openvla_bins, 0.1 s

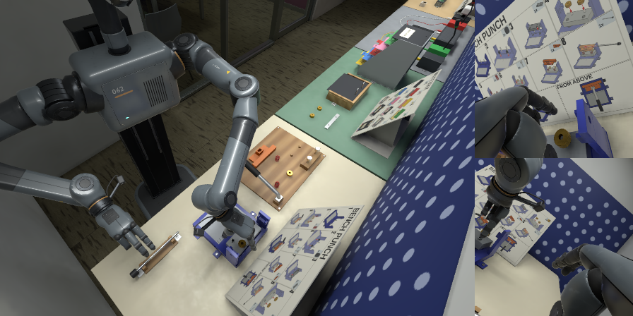R -293 249 716, 34 79 52, 67 19 -72, 96, tips 17 -13 122, 29 106 123, 6 107 125, -13 40 67. L 10 272 785, -1 65 76, -96 -22 18, 62, tips 17 8 123, 28 -97 126, 6 -44 75, -13 -40 67. Base. Camera 874, 4 -59 -80

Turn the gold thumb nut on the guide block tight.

128 128 128 128 128 128 255 128 128 128 128 128 128 128 128 128 128 128 128 124 127 132 131 132 118 138 128 128 128 128 129 128 128 128 128 128 128 128 128 128 128
